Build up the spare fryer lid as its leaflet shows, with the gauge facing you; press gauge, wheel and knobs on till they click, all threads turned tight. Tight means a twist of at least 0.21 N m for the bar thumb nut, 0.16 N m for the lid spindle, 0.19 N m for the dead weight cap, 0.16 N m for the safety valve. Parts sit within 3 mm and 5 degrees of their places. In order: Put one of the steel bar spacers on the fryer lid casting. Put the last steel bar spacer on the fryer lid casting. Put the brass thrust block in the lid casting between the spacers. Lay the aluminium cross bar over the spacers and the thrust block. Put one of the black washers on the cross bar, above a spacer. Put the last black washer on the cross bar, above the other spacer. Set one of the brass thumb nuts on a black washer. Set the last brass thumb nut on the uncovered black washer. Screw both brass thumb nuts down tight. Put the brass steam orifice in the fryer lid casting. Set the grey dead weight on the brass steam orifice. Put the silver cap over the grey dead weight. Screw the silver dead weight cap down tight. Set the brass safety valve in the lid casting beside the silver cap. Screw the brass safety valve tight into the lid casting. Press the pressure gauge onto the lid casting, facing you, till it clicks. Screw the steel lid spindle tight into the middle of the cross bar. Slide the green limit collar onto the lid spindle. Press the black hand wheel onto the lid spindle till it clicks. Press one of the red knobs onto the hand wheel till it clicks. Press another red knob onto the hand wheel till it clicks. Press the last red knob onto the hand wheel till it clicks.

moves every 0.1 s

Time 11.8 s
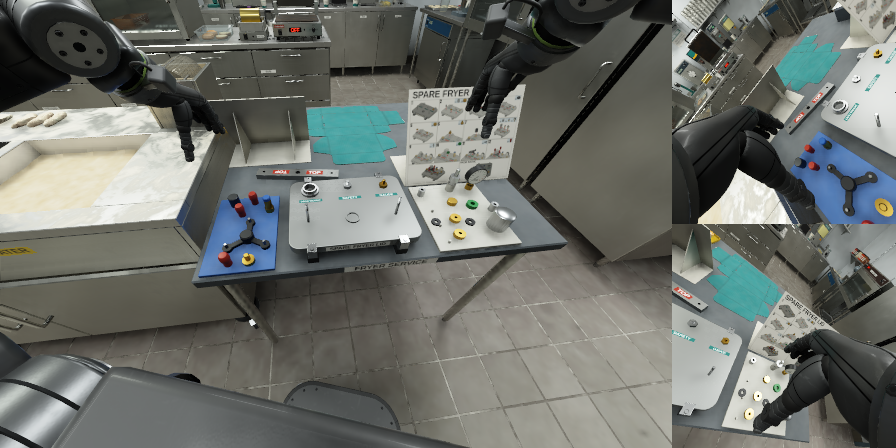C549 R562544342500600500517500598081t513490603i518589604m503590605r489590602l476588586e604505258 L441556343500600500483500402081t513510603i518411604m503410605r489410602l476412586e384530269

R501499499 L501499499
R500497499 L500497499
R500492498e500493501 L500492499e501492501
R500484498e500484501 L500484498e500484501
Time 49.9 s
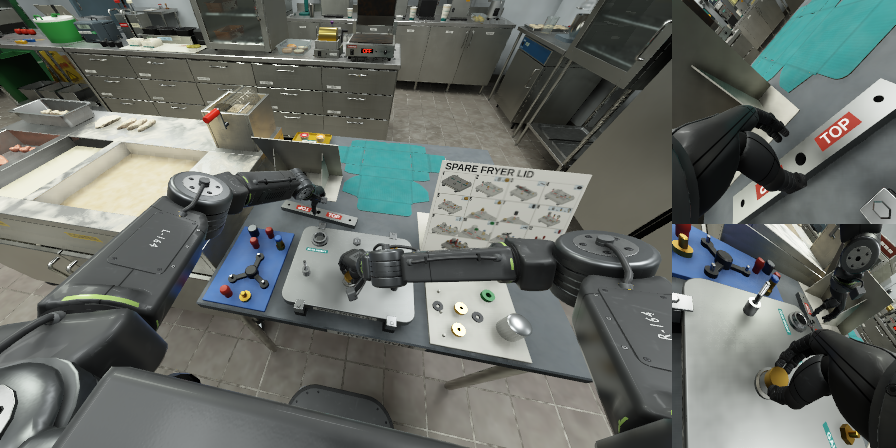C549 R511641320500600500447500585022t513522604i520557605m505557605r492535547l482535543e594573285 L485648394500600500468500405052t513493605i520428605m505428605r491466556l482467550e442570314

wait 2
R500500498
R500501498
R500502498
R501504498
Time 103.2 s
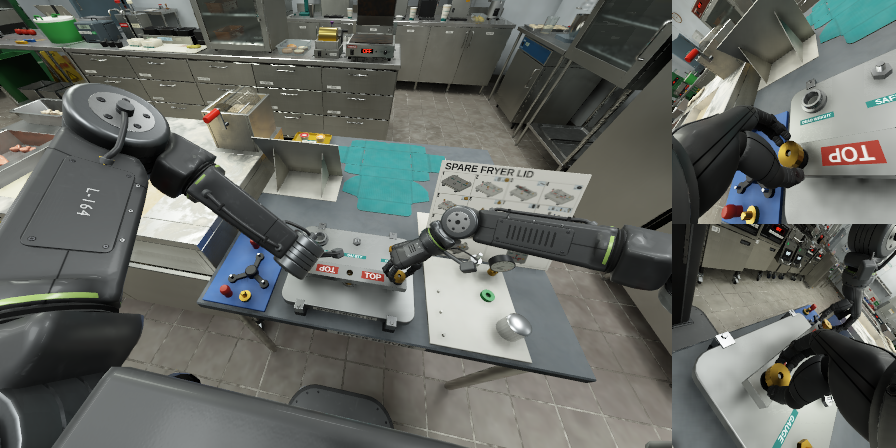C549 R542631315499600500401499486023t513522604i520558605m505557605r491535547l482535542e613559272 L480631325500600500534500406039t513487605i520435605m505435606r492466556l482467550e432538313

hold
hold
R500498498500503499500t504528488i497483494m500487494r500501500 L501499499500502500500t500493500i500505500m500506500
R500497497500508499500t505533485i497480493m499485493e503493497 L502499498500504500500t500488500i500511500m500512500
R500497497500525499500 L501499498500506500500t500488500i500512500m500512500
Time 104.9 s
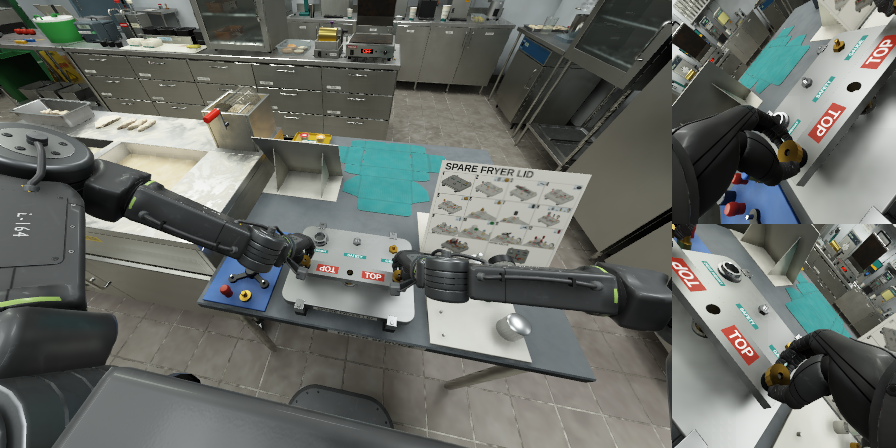C549 R543632315500600500492500600022t513523604i520558605m504556605r491536547l482535542e615568268 L481631325500600500458500409023t512478604i520442605m506442605r492466549l482467544e408544303

hold
Rt505531486i497482493m500487494 L501498499500500500500t504471487i498514495m499514494r500499499
Rt502515496i499492498m501494498 Lt502486496i499507498m499507498
Rt500499500i501500500m500501500 Lt500501500i500499500m501500500r500500501l500501501e500502500
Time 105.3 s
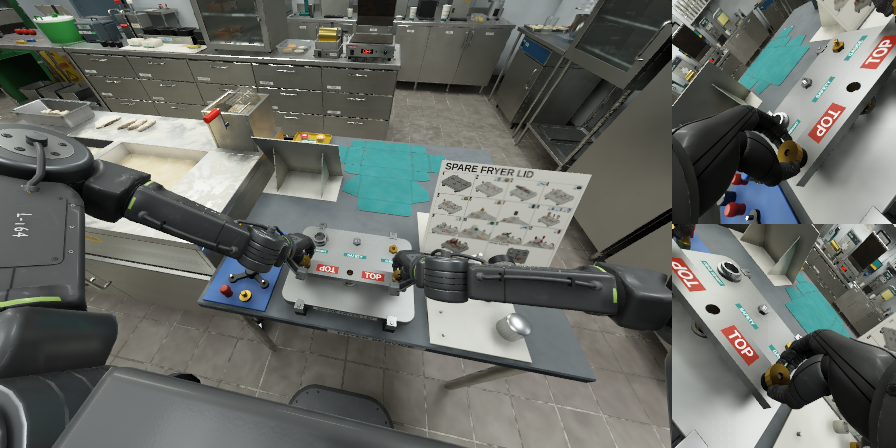C549 R543631315500600500492500600023t513522604i520558605m504556605r491536547l482535542e615568268 L481631326500600500457500410024t512478604i520442605m505442605r492466548l482466543e408545303

R500496499i501501500 Lt500501500m501499500r500501501
R499497499t499499500i500502500m500502500 Lt500501500i500498500m501498500
R499500500494500499500t500499500i500502500m500502500 L500500500495500502500t500501500i500498500m500498500e502499501
R500504502487500499500t500498500i500504500m500504500 L501503501488500506500t500502499i500496500m500497499e508496505
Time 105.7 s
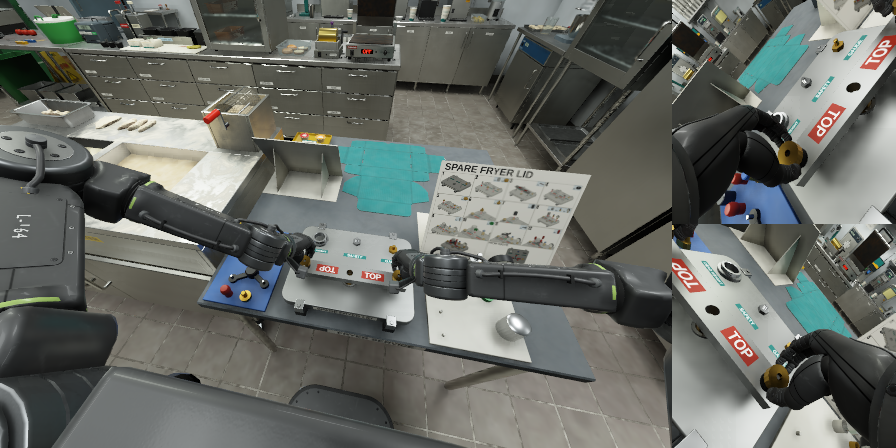C549 R542631315500600497492503600028t513519605i520561605m504559605r491536547l482535542e615567269 L481631326499600497458497410030t512481604i520439605m506439605r492467549l482467544e408545303

R500505504481500498500t500493500i500507500m500509500r500500501l500499503 L502505503482500509500t500507500i500494500m499494500r500500502l500500501e515495509
R500505505478500498500t500494500i500505500m501507500r500498505 L502505504480500510500t501506500i500496500r499499504l500499503e519494511
R499503507482500499500i500502500m501503500r500499504l500498505 L504503506484500507500t501504501m500498501l500500503e518497510
R498501509t500499500l500499502 L505501508r500500503e512500507
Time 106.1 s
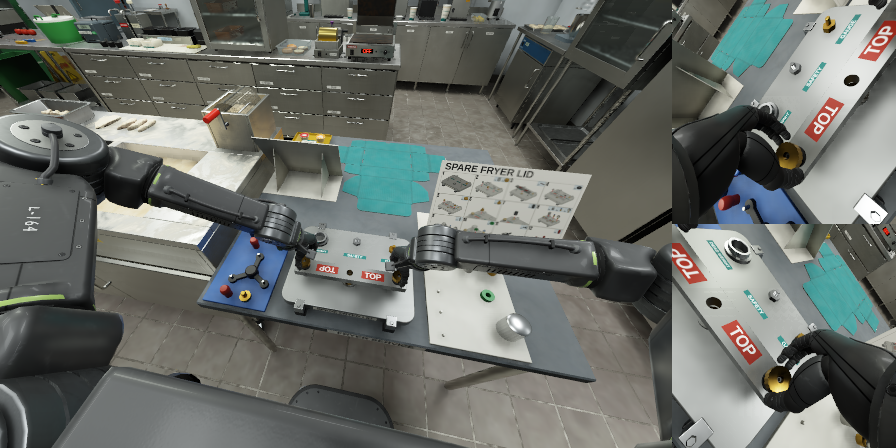C549 R542633316502596474492526596040t512513605i520566605m505566605r491535551l482533547e611564274 L481633327489596476459473413040t513487604i520435605m506434605r491466552l482467547e413543306

R496499508r500499503l500500501 L502499509m500501500r500500502l500500501e502505502
R492498505l501500501 L498499508r500500502l500500501e496508499
R491498506t501504500r500499503 L495499510t500496500r500500502l500500501e495508498
R490499508t502506499 L495499512t499494500l500500501e495507498
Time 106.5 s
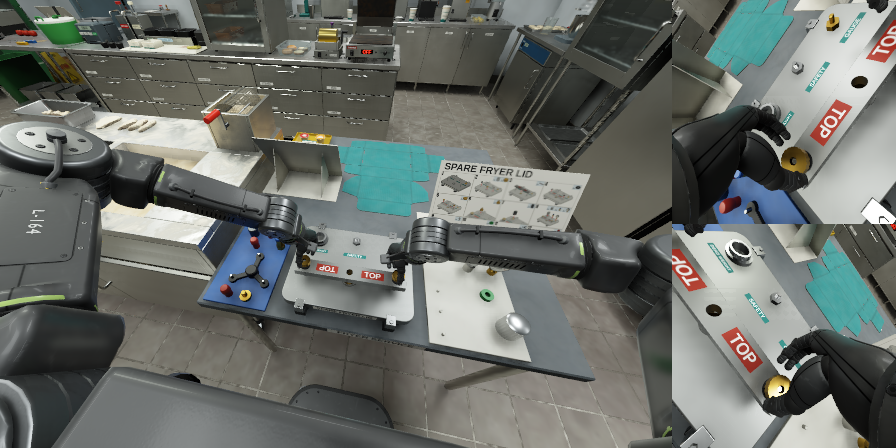C549 R540633319502596472492528596045t511508605i520566605m505565605r491533554l482533548e608564277 L481633330488596475459472413045t514493605i520435605m505435605r492466555l482467548e412546307

R492500511t503508499l500500501 L497500513t498491499l501500501e497507499
R496500512t502511499l500500501 L501500513t498489499l501500502e500508501
R500499513t501513499r500500501l500500501 L506500511t500487499e504508503
R505499512t498513499l500500501 L510499509t503487499e506509504
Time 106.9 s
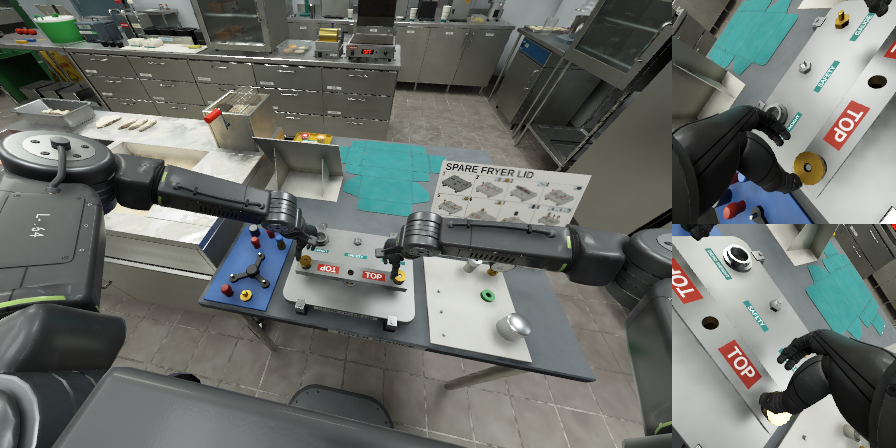C549 R539633322502596472492528596043t517510604i520566605m505565605r491533555l482533549e607564279 L481633334488596475459472413043t508491604i520435605m505435605r492466555l482467550e413548306

R509500510t496511499l500500501 L513499505t505488499
R513500506t494507499 L514499500t507491499
R514500502t493503500 L514499496t507495500
R514499498t493499500 L512499492t507500501
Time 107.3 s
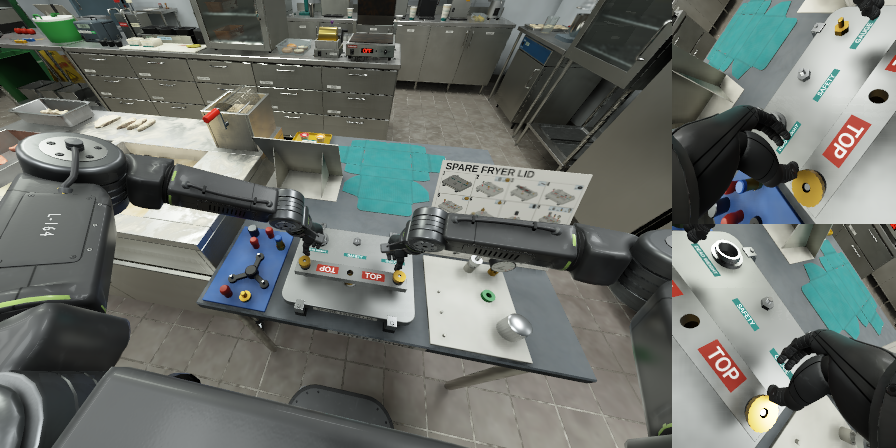C549 R542633325502596472492528596030t513523603i520566605m505565605r491533556l482533550e607564278 L485633334488596475459472413031t513478603i520435605m505435605r492466555l482467550e415549307

R511499494t496496501 L509499489t505503501
R510500492t496493501 L505499488t500507501
R507500489t499492501 L501500487t499509501
R504500488t500491501 L497500487t497511501
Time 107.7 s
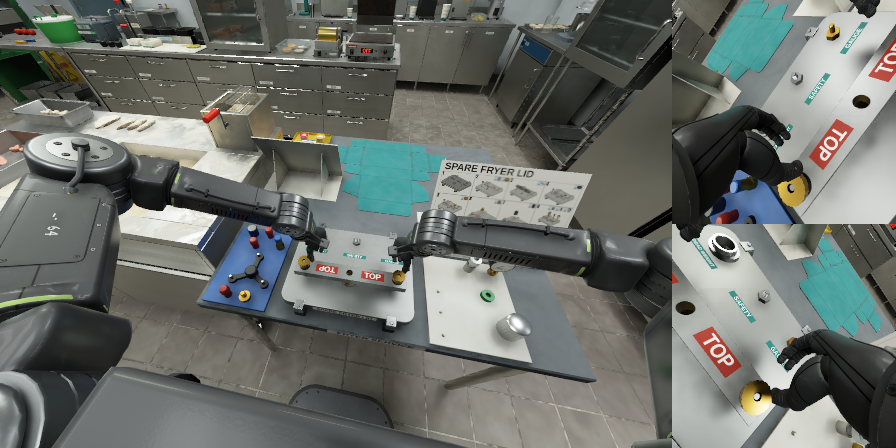C549 R545633323502596473492527596032t509520604i520566605m505565605r491533556l482533550e609563275 L487633331488596475459473413032t516479604i520435605m505435605r492466555l482467550e415550308

R499500487t502490501 L493500488t496511501
R495499486t503490501 L489500489t495513501
R491499488t504492501 L486500493t493512501
R488499491t505493500 L485500497t492510500
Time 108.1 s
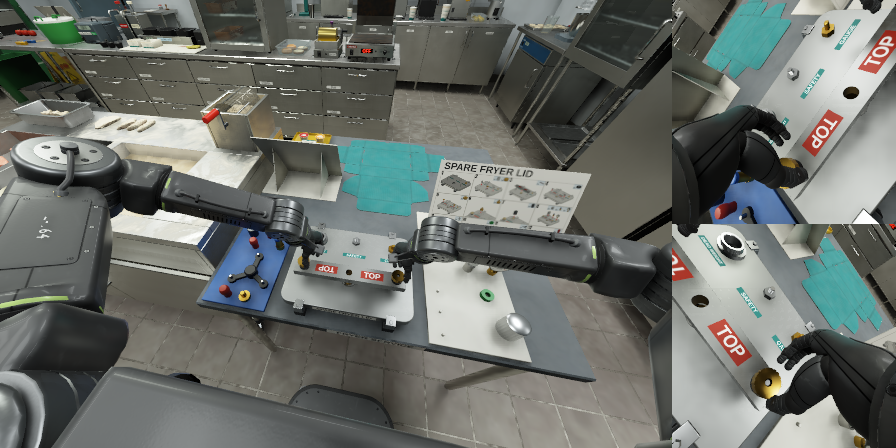C549 R544633319502596473492527596043t510510605i520566605m505565605r491533556l482533550e610564274 L484633328488596475459473413043t516491605i520435605m505435605r492466555l482467550e412550307

R487499496t506497500 L486500502t492505499
R487500500t504500500 L488500506t494500499
R489500504t504503500 L492500509t498498500
R491500506t502505500 L495499510t501495500
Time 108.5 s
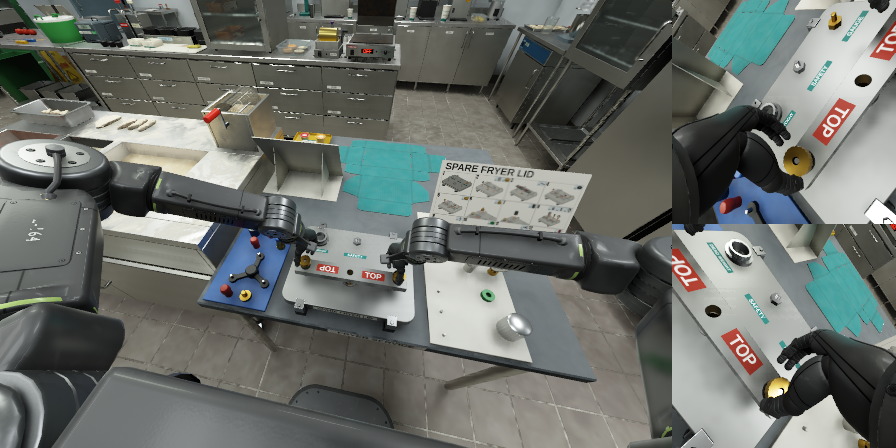C549 R540633319502596472492528596047t514505604i520566605m505565605r491533556l482533550e608565277 L481633330488596475459472413046t508493604i520435605m505435605r492466555l482467550e410550305

R493499508t501507500 L499499510t503494500
R496499511t501509500 L502499511t504493500
R500499512t499511500 L506500510t504491500e510497506
R505500512t498512500 L510500509t505490500
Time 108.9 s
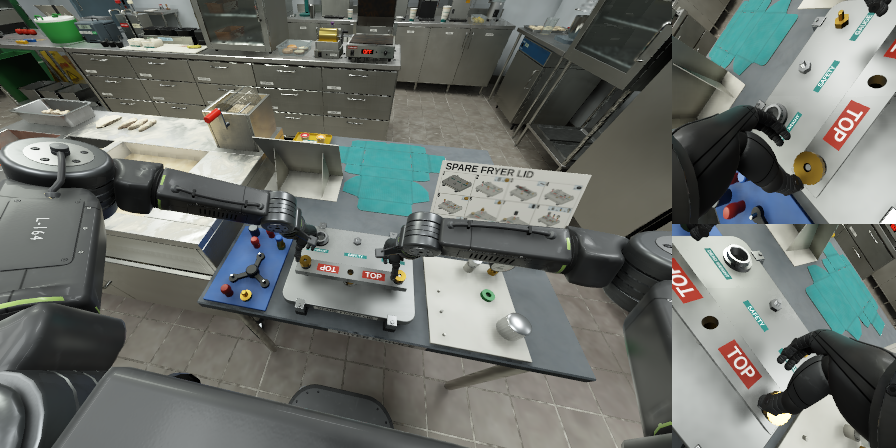C549 R539633323502596473492528596044t518509605i520566605m505565605r491533556l482533550e607565279 L481633334488596475459472413045t508493604i520435605m505435605r492466555l482467550e412550306

R509500510t496511499 L513500505t506489500
R513501507t494509499 L515499500t508489500
R515500503t492506499 L515499495t509491500
R515500498t491502500 L514499491t511495500
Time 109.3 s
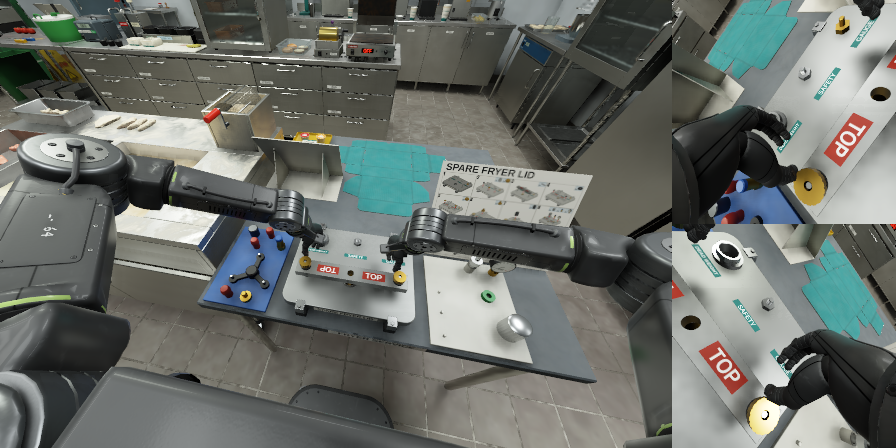C549 R541633325502596472492528596032t517521604i520566605m505565605r491533556l482533550e607565277 L485633335488596475459472413033t509480604i520435605m505435605r492466555l482467550e415550307

R513499494t492497500 L511499488t510501500
R511500490t494494500 L506499486t507505501
R508500488t496492500 L501499486t502507501
R504500488t499492501 L497500487t496506501
